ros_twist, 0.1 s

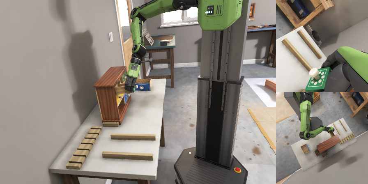R 337 -387 234, 15 -31 -94, 89 45 0, 46, tips 15 16 124, 20 77 125, 4 77 125, -13 77 122. Base. Camera 1100 250 663, -72 -56 -42, -57 81 -11

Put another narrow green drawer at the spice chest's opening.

twist: {linear: {x: 0.014, y: -0.019, z: -0.001}, angular: {x: -0.04, y: -0.03, z: 0.00}}
gripper: {position: 0.031}
thumb: {thumb_x: 0.000, thumb_y: 0.000, thumb_z: 0.000}
index: {index_x: 0.000, index_y: 0.000, index_z: 0.000}
middle: {middle_x: 0.000, middle_y: 0.000, middle_z: 0.000}
ring: {ring_x: 0.000, ring_y: 0.000, ring_z: 0.000}
cmd_vel: {linear: {x: 0.000, y: 0.000}, angular: {z: 0.00}}
